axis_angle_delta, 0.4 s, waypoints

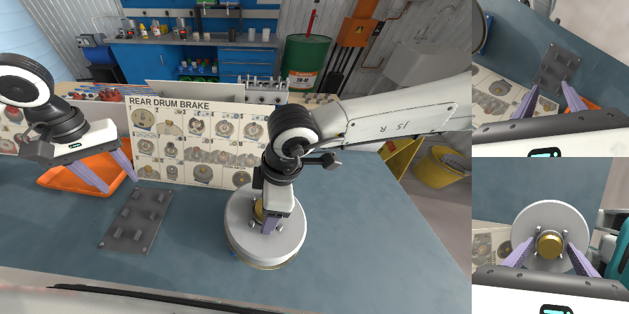R 334 -51 141, 0 0 -100, -100 2 0, 88. L 350 341 188, 1 0 -100, -58 81 -1, 60. Base. Head 6 47. Camera 149 9 537, 68 7 -73, 11 -99 0

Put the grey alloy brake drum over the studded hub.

right position: 0.1 -2.3 5.9; rotation: -0.66 0.73 -0.17 0.1; gripper: 12.8
left position: 0.0 0.0 0.0
